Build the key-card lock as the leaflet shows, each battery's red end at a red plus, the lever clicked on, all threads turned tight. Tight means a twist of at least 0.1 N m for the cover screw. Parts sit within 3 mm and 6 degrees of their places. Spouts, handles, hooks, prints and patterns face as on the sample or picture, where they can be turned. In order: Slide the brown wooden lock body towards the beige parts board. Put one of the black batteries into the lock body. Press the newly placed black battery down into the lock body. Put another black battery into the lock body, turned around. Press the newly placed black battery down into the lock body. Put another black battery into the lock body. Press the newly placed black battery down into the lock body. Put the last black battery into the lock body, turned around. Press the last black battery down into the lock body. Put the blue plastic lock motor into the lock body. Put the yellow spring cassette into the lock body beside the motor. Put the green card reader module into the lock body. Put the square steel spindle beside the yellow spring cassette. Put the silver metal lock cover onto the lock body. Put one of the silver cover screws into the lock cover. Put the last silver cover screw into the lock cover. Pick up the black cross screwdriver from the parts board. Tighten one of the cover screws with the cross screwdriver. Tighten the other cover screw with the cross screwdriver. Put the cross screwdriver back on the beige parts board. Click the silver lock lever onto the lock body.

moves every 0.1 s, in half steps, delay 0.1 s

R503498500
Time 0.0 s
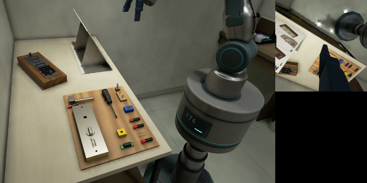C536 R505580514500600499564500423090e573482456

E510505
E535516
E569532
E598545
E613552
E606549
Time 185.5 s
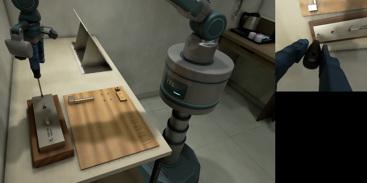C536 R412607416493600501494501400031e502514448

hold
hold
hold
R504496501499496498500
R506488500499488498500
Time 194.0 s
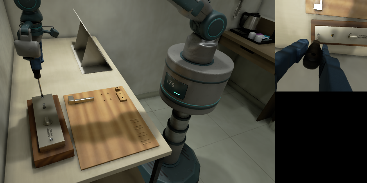C536 R412607417493600500512501401031e502513448

R498502498496556502500
hold
hold
hold
R504494499499496498500
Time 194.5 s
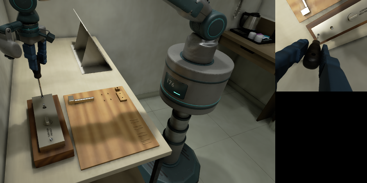C536 R411607416493600503470501405031e501516447

R504488501499488498500
R509484501499466498500
R514482504500440500500
R518488509500408500500
R517494511500388500500
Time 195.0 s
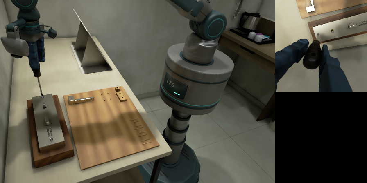C536 R412605416493600501501501400031e502514448

R515498514500378500500
R512498514503376499500
R509496517503374499500
R505496518501374499500
R501496519502374499500
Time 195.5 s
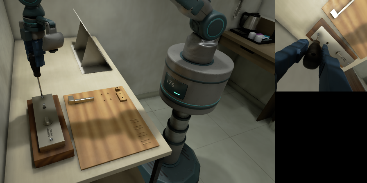C536 R414605420496600495588501453031e503510452

R496498517500374500500
R492496513500374500500
R491498513502376500500
R489496509502376501500
R488498505500378500500
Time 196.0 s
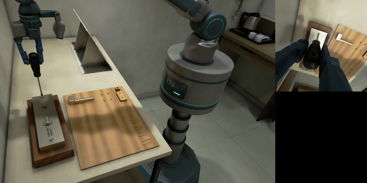C536 R412605424504600495582500557031e499515454

R489496501500390500500
R492498499501410502500
R497500499501446502500
R502506499
R504510501500496500500
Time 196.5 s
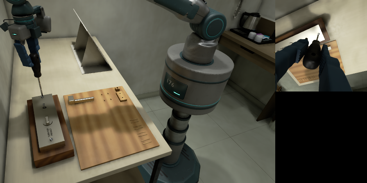C536 R409605424506600498521500598031e496524452

R504512501500504500500
R508510500500532500500
R515510501500568500500
R518510499500598500500
R520510495500616500500
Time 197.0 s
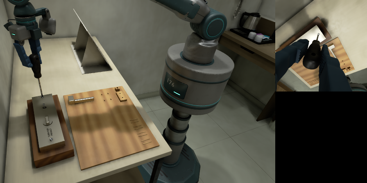C536 R410606424505600496548501588031e496523453

R520510491500626500500
R519510488500628500500
R517510487500628500500
R513510485498626499500
R510510483498626500500
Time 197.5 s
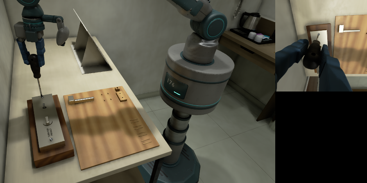C536 R414606422498600494600502498031e501513453

R506508483498628498500
R502508482497628499500
R499508484497628499500
R497508486497628500500
R493508489497624501500
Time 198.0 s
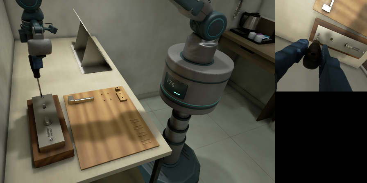C536 R413606418493600499543502410031e503511450

R493508491496610501500
R495508495496592500500
R498508498496556500500
hold
hold
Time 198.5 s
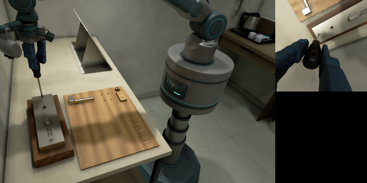C536 R411606416494600503471501404031e501516447

R506508498497502499500
hold
hold
R506500500497496499500
R508494499497488499500
